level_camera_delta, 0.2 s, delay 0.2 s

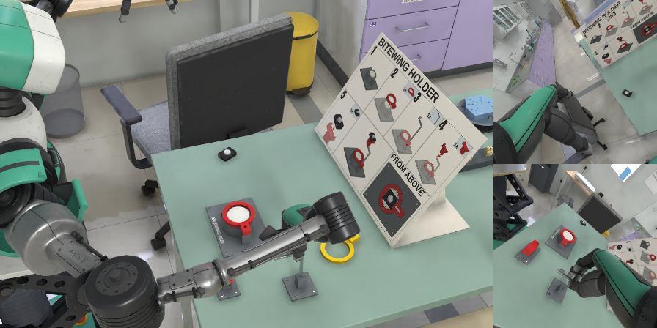R 93 841 695, 1 100 0, -30 0 95, 1, tips 15 40 125, 24 56 126, 6 55 126, -10 40 61, -21 40 56. L -219 620 1204, 0 100 0, -91 0 -41, 96, tips 15 12 123, 21 -106 124, 4 -106 125, -13 -107 122, -28 -104 102. Base. Camera 955, 0 67 75, 100 0 0

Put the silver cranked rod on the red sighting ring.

R500494500500500500499t501510497i499496499m500495498r500501495l500501497 L500500500 B500500500
